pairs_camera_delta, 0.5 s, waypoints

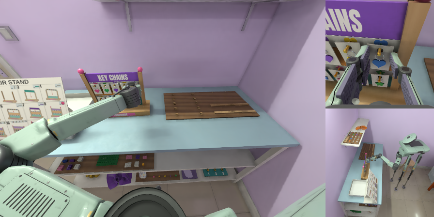R -176 -131 661, -19 -36 91, 98 -13 15, 36. Base. Head -21 42. Camera 552, 0 -75 -66

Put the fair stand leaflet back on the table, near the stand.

position x=+16 y=+38 z=-79 rotation rx=-8.1 ry=-1.0 rz=-13.5 grip=-6 | base forward=+0 left=+0 turn_left=+0.0 | head pan=+0.1 tilt=+0.0
